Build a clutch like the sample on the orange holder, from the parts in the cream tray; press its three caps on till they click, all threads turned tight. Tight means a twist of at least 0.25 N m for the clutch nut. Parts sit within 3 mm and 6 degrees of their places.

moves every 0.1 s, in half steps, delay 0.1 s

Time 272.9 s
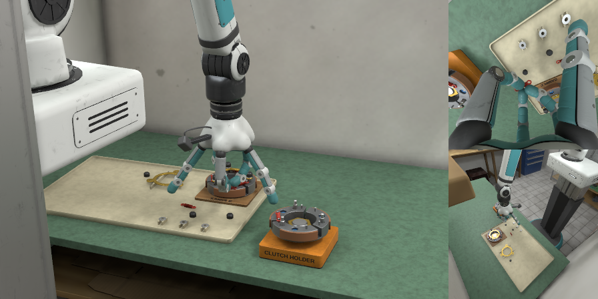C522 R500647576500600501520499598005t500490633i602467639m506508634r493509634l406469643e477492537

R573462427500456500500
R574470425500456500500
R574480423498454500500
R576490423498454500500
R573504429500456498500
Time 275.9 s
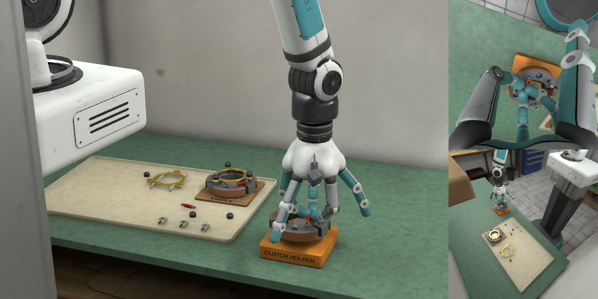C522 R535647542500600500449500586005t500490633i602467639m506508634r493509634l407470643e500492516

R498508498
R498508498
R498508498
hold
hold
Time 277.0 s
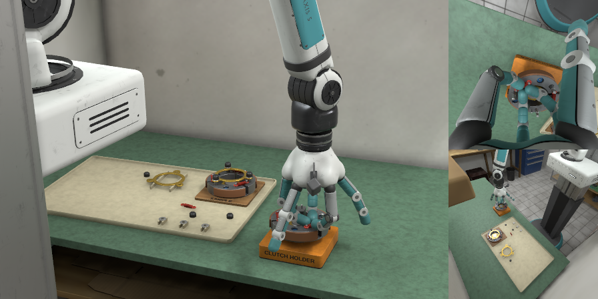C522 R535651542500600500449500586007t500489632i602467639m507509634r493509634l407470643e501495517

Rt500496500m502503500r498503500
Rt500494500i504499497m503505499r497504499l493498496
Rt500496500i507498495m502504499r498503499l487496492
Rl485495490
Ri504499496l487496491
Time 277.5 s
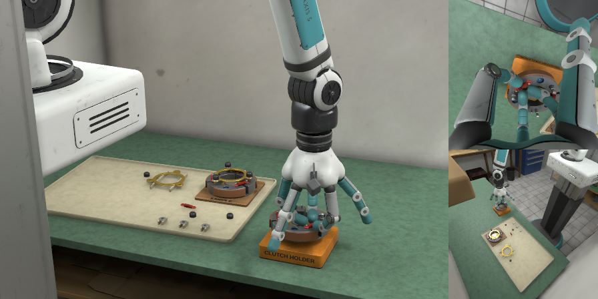C522 R535651542500600500449500586016t500484632i605466636m510513633r490513633l402468640e501495517

Ri504499497l492498493
Rl495499496
Ri505498496
Rl498499498
Ri504499496
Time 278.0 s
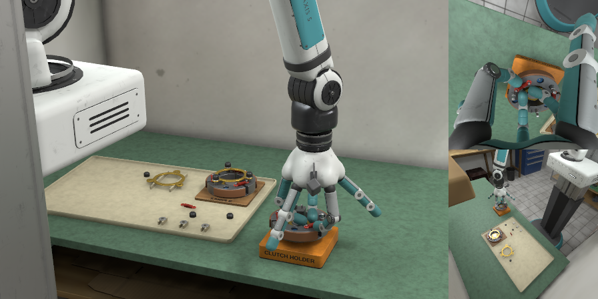C522 R535651542500600500449500586017t500483632i608465634m510514633r490513633l388464630e501495517

R500486498i503499497
R500470500l497499497
R496454501l497499498
R489448506500504500500
R468460526500516500500
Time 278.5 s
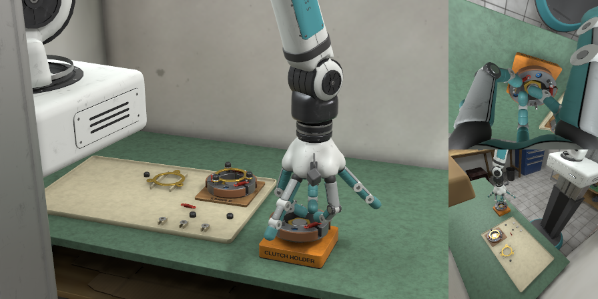C522 R535645542500600500449500586017t500483632i612464630m510514633r490513633l389464631e499491516

R446476546500528500500
R432490558500536500500
R426498563500538500500
R426506563502538502500
R426508563502538502500
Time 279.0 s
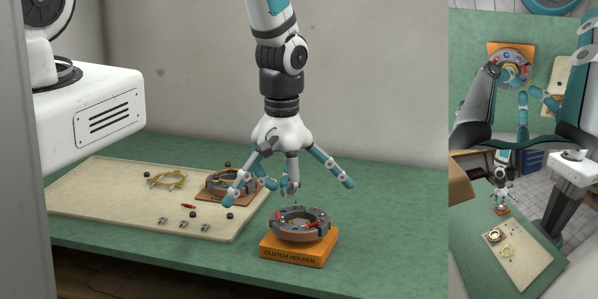C522 R520639555501600500474501597017t500483632i612463630m510514633r490513633l388463629e488485523

R426510563500540500500
R426510563500540500500
R428512563502538500500
R429516561502538500500
R429518561502538500500
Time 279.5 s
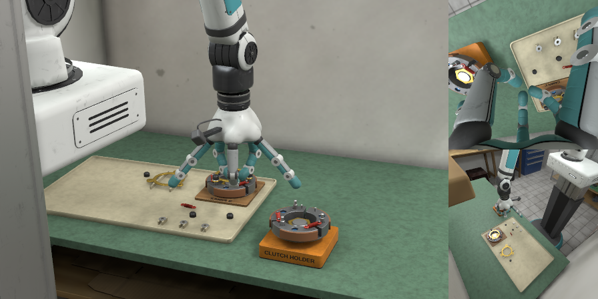C522 R500643573500600500511500599017t500483632i612463630m510514633r490513633l388463629e476488534

R429518559502538502500
R437518553502534502500
R446518545500530500500
R461516535500522500500
R473514523502514500500
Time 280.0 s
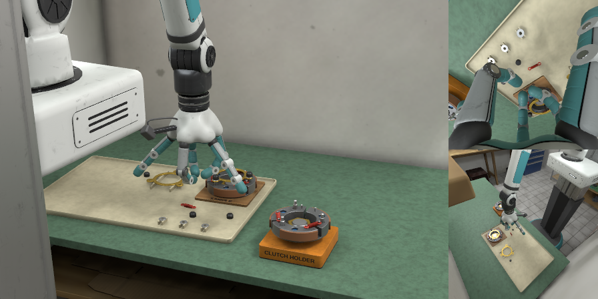C522 R481648589500600499544500590017t500483632i612463630m510514633r490513633l388463629e465495544

R486510511502508500500
R493506503
hold
hold
hold
hold
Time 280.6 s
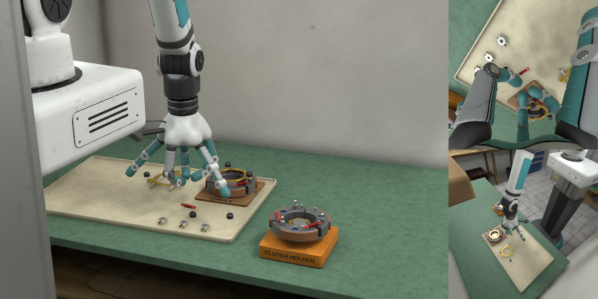C522 R477651593500600500550500587017t500483632i612463630m510514633r490513633l388463629e462498547

hold
R503498496
hold
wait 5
R500522498500502500500
R500544498
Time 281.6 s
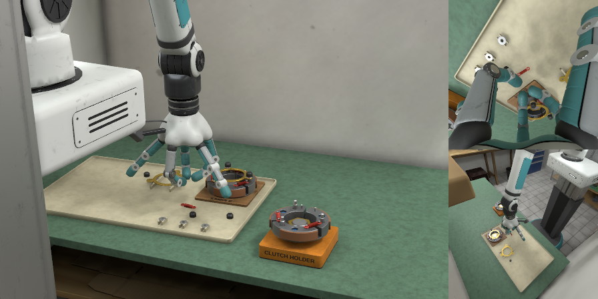C522 R478652593500600500550500587017t500483632i612463630m510514633r490513633l387463629e463498547

R500548498
R500538498502500500500
R499530496
R501522496
R500514498
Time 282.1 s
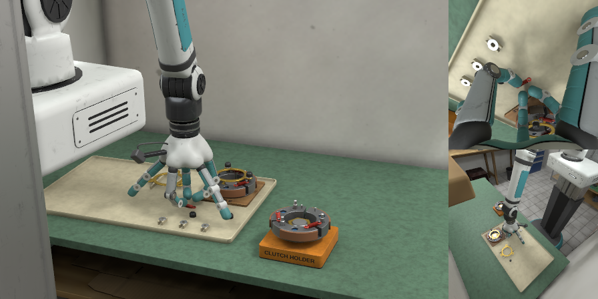C522 R477663593500600500551500586017t500483632i612463630m510514633r490513633l387463629e464508550

R500508498
hold
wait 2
Rt500503500m497497499r503497499
Rt500505500m497495499r504496499
Rr503496500
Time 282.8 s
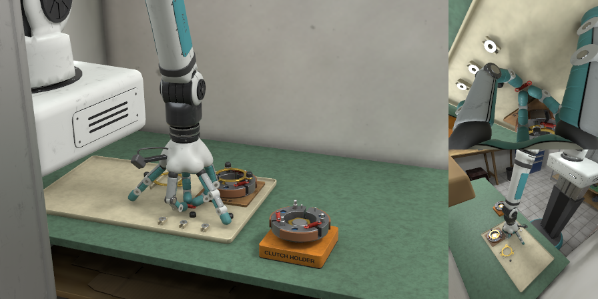C522 R477665593500600500551500586014t500485632i612463630m509513633r491512633l387463629e464510551

Rt500505500m497496500r503496500
Rt500505500m497496500r503496500
Rt500505500m497496500r503496500
Rt500501499m499499498r501498498l500500501
Rt500503496i495502504m497497495r503496495l504501504
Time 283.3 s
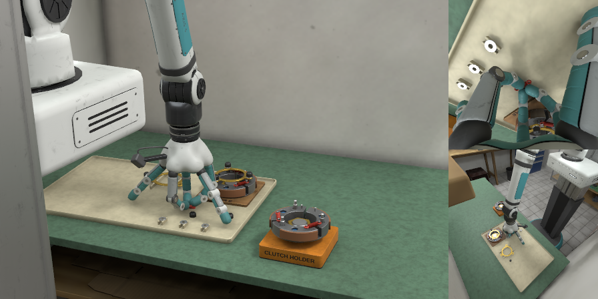C522 R477664593500600500551500586006t500490634i612463630m507509635r493509635l387463629e464510551

Ri494502505l506502505
Rt500503497i494502505l508503507
Rt500503498i494502505m498497497r502497497l506502505
Ri494502505
Ri494502504l502501501
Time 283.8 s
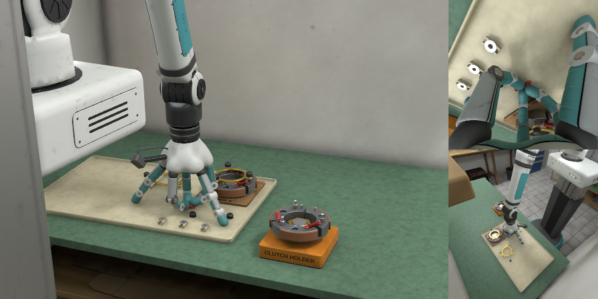C522 R478665593500600500551500586006t500489632i605466636m507509633r493509633l396466637e464510551

R500496498i494502504
R500488498i494502504
R505480495500506500500i494502504
R512472492500518500500i494502504l498499499
R519468485500530500500
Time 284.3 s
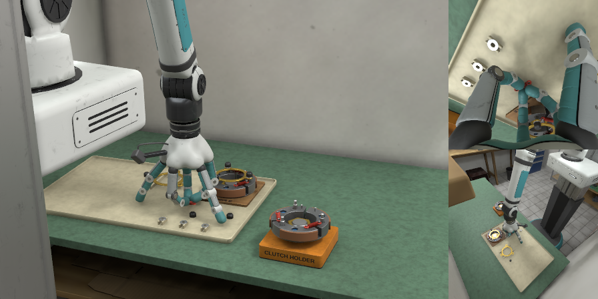C522 R478662592500600500554500584006t500489632i598468641m507509633r493509633l402468641e464508550

R528470481500542500500
R535472476500554500500
R542472474500564500500
R545474470500568500500
R547476470500570500500r503496496
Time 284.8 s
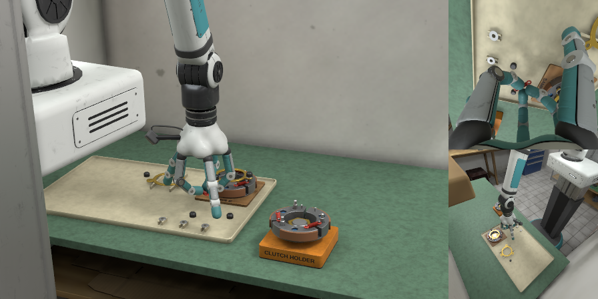C522 R487654587500600500587500549006t500489632i594469643m507509633r493509633l398467639e469501545

R547478470500570500500
R547478470500572500500
R545480470500572500500
R545482470500570500500
R547482470500570500500
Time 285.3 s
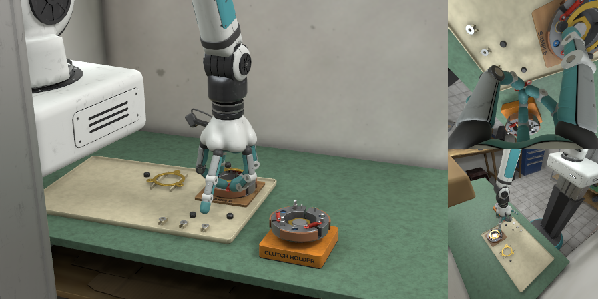C522 R500649579500600500598500482006t500489632i594469643m507509633r493509633l398467639e476496539

R547484468498572500500
R547486468498572498500
R547486470500572498500
R547486470500572500500
R547488470500572500500
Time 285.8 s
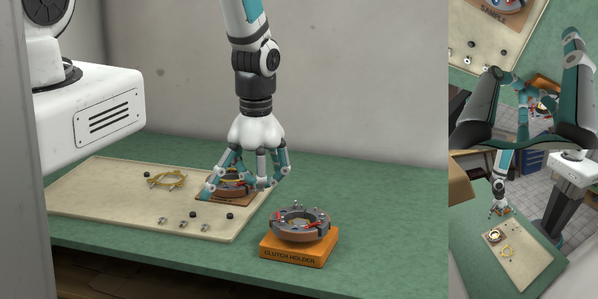C522 R513645571500600500564500423006t500489632i594469643m507509633r493509633l398467639e483493533

R545490470500572500500
R545490470500572500500
R547492470500572498500
R547494470498572498500
R542498472498568500500
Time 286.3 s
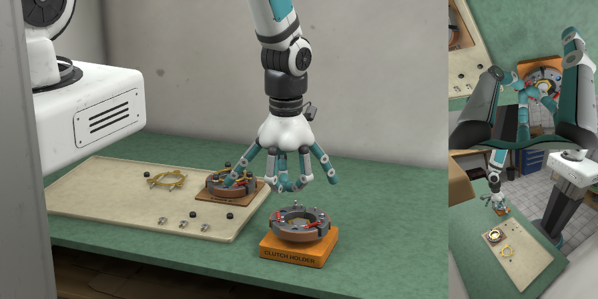C522 R526643564500600500500500400006t500489632i594469643m507509633r493509633l398467639e490492527

R538502473500562500500
R533508478500552500500
R523514484500536500500t500502499m498497498
R512516490500522498500
R505512497
